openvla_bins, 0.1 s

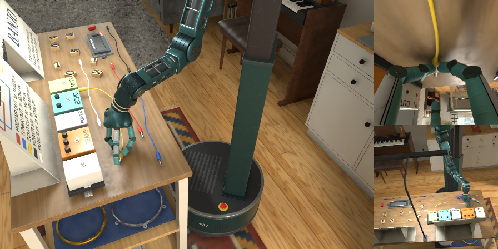R -227 95 1118, 2 97 25, 90 9 -43, 59, tips 0 -10 149, 11 6 150, -79 46 148. Base. Camera 1668, 1 -74 -68

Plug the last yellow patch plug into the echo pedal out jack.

126 117 124 128 128 128 129 128 128 128 128 128 128 128 128 128 128 128 128
